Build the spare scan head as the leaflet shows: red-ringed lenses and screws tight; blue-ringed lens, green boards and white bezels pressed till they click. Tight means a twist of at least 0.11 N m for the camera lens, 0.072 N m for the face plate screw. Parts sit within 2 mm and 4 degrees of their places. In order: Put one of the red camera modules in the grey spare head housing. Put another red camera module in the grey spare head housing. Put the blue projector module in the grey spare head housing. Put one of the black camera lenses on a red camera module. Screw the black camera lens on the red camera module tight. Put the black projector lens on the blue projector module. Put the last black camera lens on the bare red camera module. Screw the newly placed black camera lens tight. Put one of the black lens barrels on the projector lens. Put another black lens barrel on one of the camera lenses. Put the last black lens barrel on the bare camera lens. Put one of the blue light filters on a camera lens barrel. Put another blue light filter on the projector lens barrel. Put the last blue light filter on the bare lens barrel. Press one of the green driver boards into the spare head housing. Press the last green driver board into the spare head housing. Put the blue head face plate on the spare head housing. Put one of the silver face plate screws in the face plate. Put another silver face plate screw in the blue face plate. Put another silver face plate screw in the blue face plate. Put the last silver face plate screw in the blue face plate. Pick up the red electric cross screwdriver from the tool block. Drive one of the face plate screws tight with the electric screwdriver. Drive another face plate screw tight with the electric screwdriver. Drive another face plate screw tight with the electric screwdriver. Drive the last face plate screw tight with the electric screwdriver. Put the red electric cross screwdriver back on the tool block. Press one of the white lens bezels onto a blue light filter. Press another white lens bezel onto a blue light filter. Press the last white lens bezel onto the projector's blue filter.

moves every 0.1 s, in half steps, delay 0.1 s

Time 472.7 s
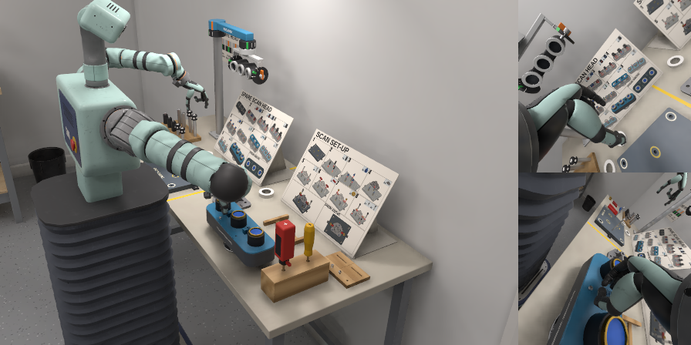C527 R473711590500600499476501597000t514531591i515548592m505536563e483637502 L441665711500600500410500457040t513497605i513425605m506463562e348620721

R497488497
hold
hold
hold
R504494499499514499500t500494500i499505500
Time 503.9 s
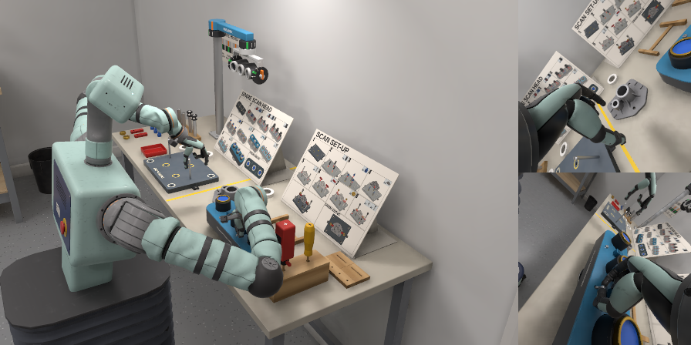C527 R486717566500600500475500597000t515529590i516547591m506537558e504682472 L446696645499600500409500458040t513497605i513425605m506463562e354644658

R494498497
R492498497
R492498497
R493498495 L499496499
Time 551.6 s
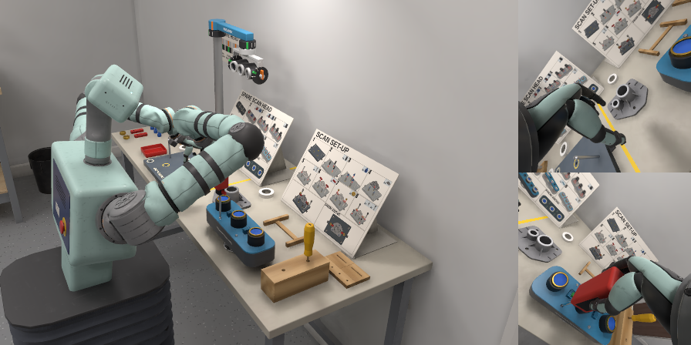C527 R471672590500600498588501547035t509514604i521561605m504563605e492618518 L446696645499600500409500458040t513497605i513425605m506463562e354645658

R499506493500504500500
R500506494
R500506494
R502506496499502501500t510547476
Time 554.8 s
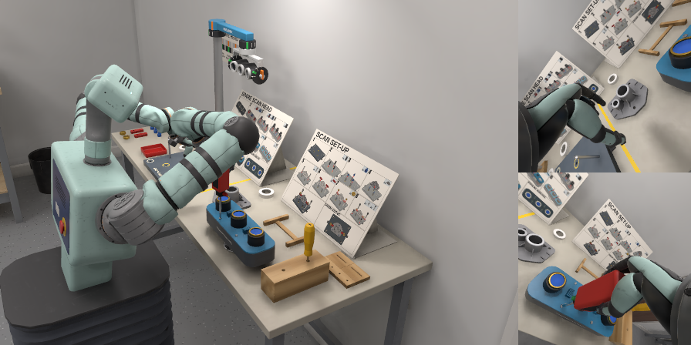C527 R471673590501600499593500536034t498515602i517559605m505565605e490615520 L446696645499600500409500458040t513497605i513425605m506463562e354645658

Rt526548476i499473489
hold
hold
R499496496499484501500
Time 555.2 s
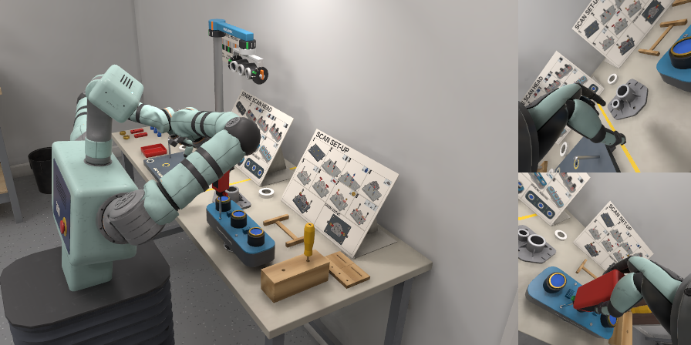C527 R471673590501600499592499538034t500515603i517559605m505565605e490615520 L446696645499600500409500458040t513497605i513425605m506463562e354644658

R496496493500462503500t526544481i500477492m498482495
R496498493500460503500t525537486i499481494m498485496
R496498493499468501500t519530491i499485496m498488497
R496498496500482500500t513523495i499488497m499491498
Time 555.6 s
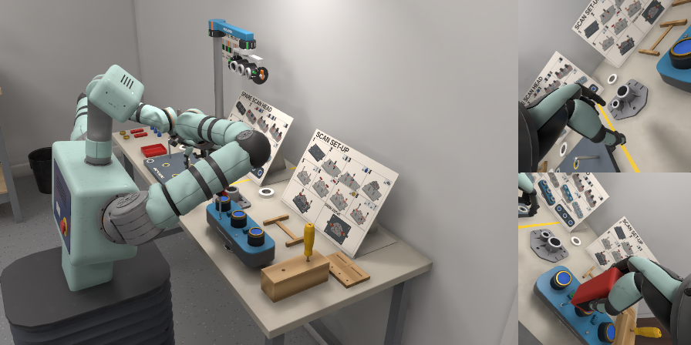C527 R471673589500600499579500562036t511514604i517562605m503564605e496622515 L446696645499600500409500458040t513497605i513425605m506463562e354644658

Rt509519496i500490498m500492498
Rt507516497i500491498m500493498
Rt506515498i500492499m500494499
Rt506517497i500491498
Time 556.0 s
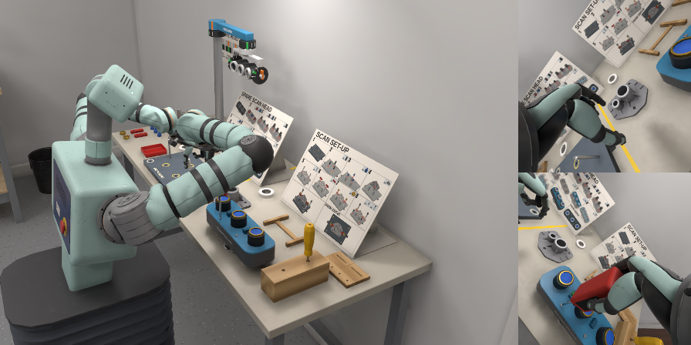C527 R471673589500600499575500566037t513513605i517562605m503564605e498624513 L446696645499600500409500458040t513497605i513425605m506463562e354644658

Rt506524495i500487497m500491498
Rt506526493i499485496
R497496497500508500500m500490497
R499494496500512500500t507526493
R500494497500502500500
R500492497500490500500
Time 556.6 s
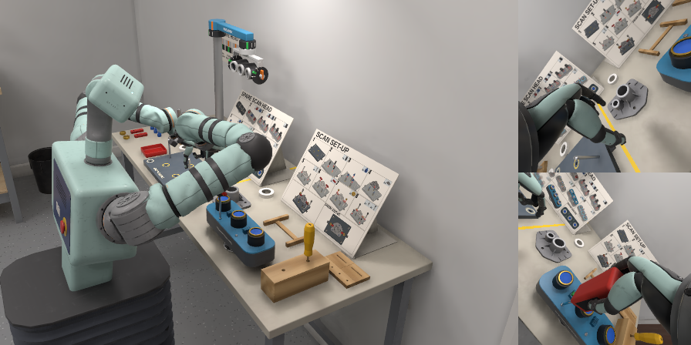C527 R471673589500600499578500563037t511514605i517562605m503564605e497622514 L446696645499600500409500458040t513497605i513425605m506463562e354644658

R499490496501486501500e515524492
R500490497501484501500
R500488497500484500500
R497486497500486500500
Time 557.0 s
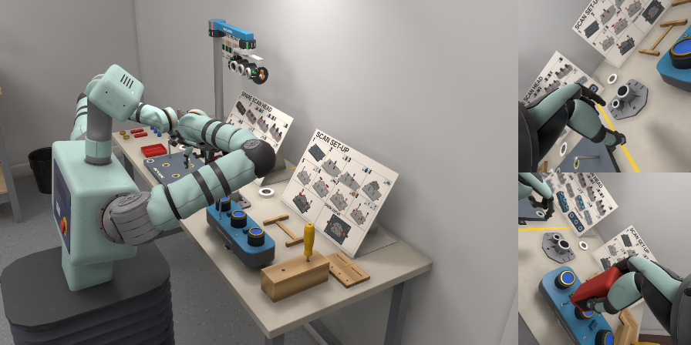C527 R471673589500600499570501571036t515513605i516562605m502563605e499627512 L446696645499600500409500458040t513497605i513425605m506463562e354644658

R497484497500492500500t502525494m501492498
R497482497
Rt498525494
hold
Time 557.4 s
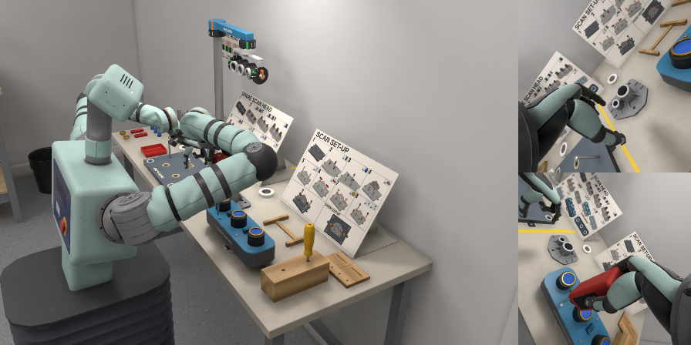C527 R471671589500600499565501576036t518514605i516563605m503562605e500628511 L446695645499600500409500458040t513497605i513425605m506463562e354644658

hold
Rt498525494i501484497
R499492496500498500500
R501474499
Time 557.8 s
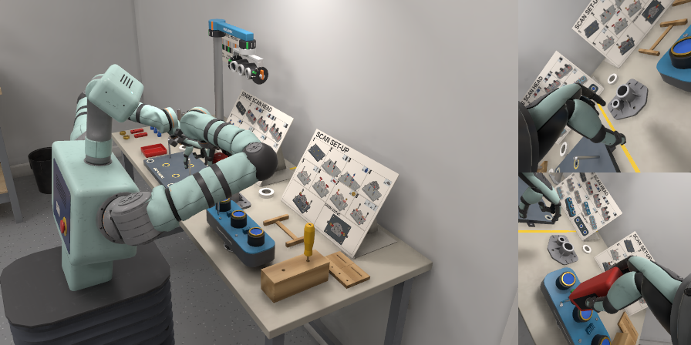C527 R471671589500600499565501576036t516514605i516563605m503562605e500628511 L446696645499600500409499458040t513497605i513425605m506463562e354644658

R510454502500496500500t498525493i500484496
R533440516500490500500
R554436529500484497500
R564456534500482497500
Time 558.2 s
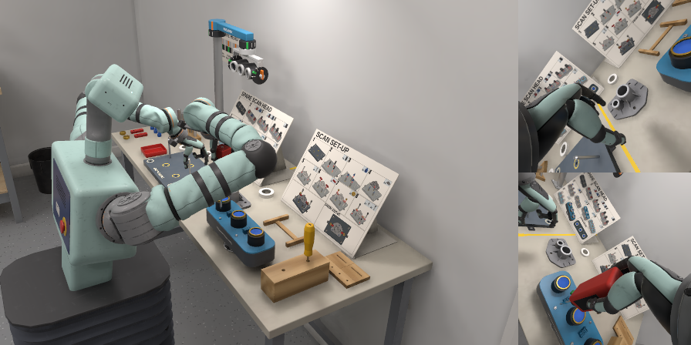C527 R474663591500600499562501579036t514514605i517563606m503563606e500626510 L446696645499600500409500458040t513497605i513425605m506463562e354644658

R562482532501482499500
R542502522501488499500
R517516506500494497500
R501512499
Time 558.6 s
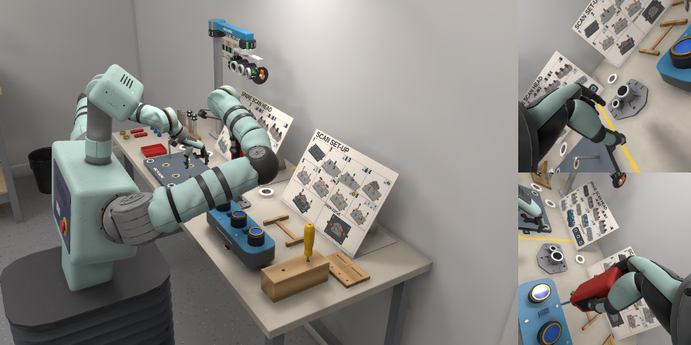C527 R487658599501600498552501586036t513514605i517562605m503563606e501631511 L446696645499600500409499458040t513497605i513425605m506463562e354644658

hold
hold
R500496497
R500498497
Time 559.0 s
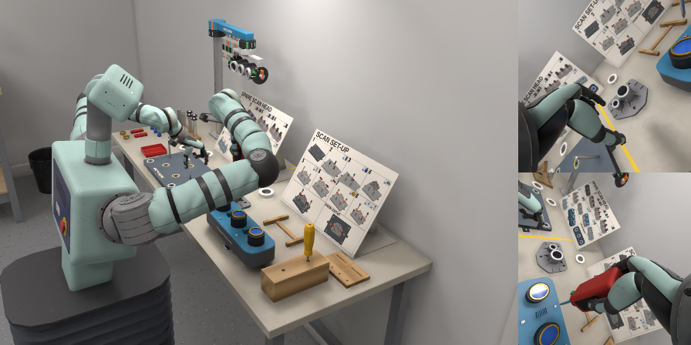C527 R487660599502600498551501586036t513514605i517562605m503563606e502632511 L446696645499600500409500458040t513497605i513425605m506463562e354644658

R500506497
R500516497
R502528496
R503536497e508538500
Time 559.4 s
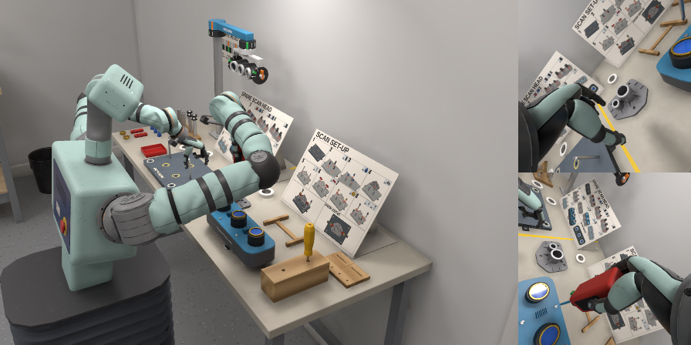C527 R488663599502600498551501586036t513514605i517562605m503563606e502634511 L446696645499600500409500458040t513497605i513425605m506463562e354644658

R503530497e507534502
R500516497e503518503
R497504497e501510501
Re500502500
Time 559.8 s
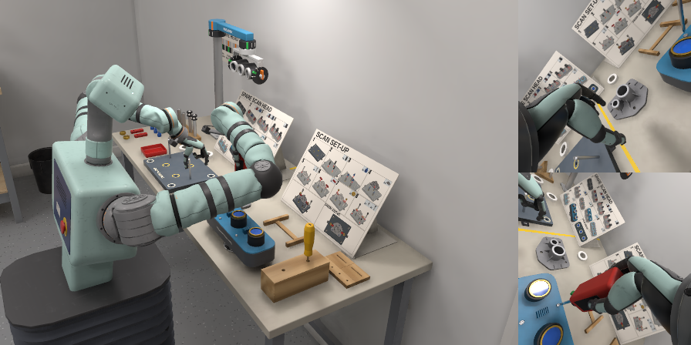C527 R489670599502600498551501586036t513514605i517562605m503563606e503640511 L446696645499600500409499458040t513497605i513425605m506463562e354644658

hold
hold
R499498496
R499500496
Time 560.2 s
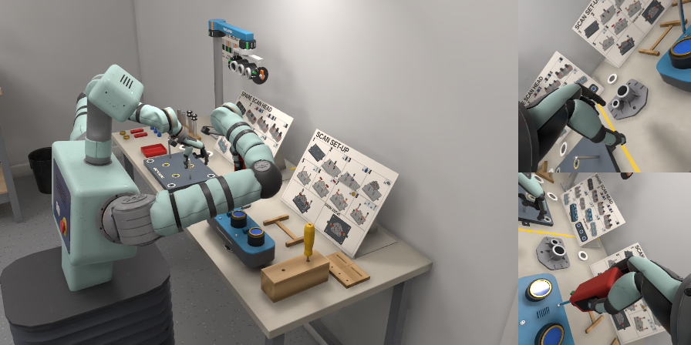C527 R488670599502600498551500586036t513514605i517562605m503563606e503640511 L446696645499600500409500458040t513497605i513425605m506463562e354644658

R499500496
R499502496
R499504496
R497502497
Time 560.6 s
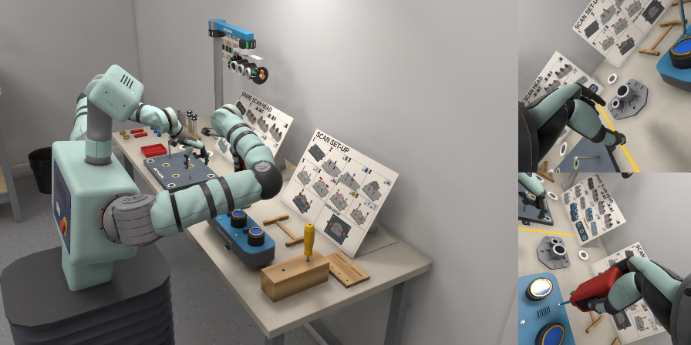C527 R488672599502600498551501586036t513514605i517562605m503563606e504641511 L446696645499600500409500458040t513497605i513425605m506463562e354644658

hold
R500500497
hold
hold
R500502497t501530491i500482495m501489496
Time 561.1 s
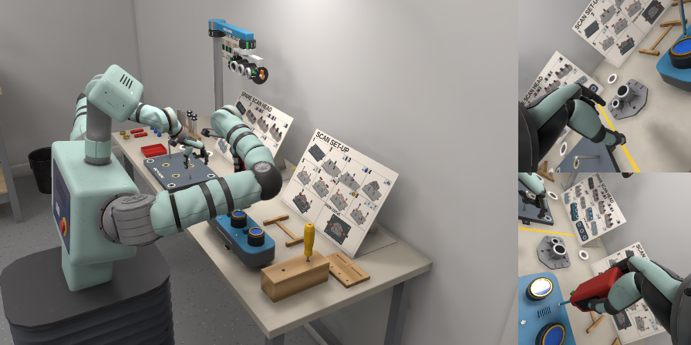C527 R488672599502600498551500586036t513514604i517562605m503563606e504641511 L446696645499600500409500458040t513497605i513425605m506463562e354644658

Rt504543482i500472490m501484494
R497504497500502500500t505547478i500469488m501482493
R497506497t506547477
R499506499500502500500t507547477m500481493
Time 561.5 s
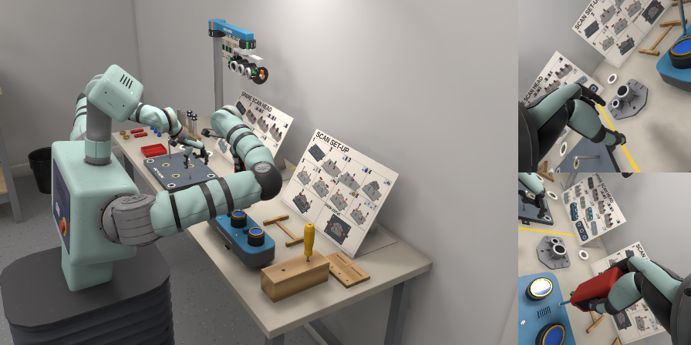C527 R488672599502600499551500586036t511514604i518562605m504563605e504641511 L446696645499600500409500458040t513497605i513425605m506463562e354644658

R500506500
R500504500499502501500
hold
hold
